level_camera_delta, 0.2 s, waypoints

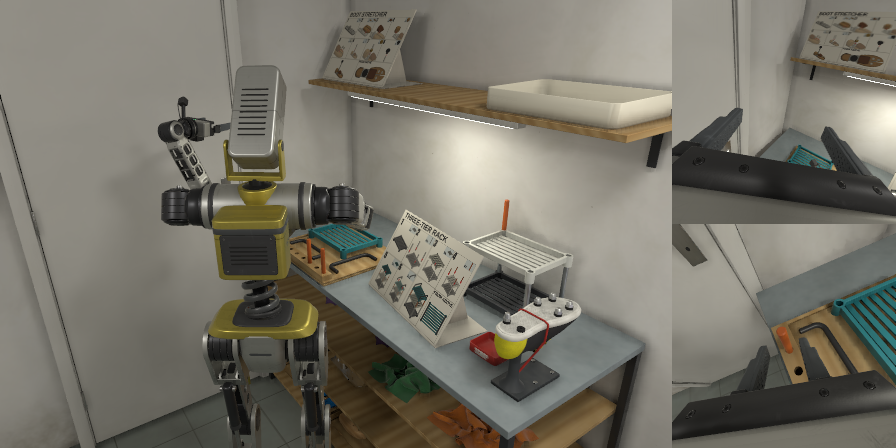R -220 770 1862, -26 67 70, 94 0 35, 42. L -420 339 1735, 47 7 88, 88 7 -47, 110. Base. Camera 914, -1 38 92, 100 3 0

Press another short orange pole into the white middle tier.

R501500502500500500500 L500500500 B500500500
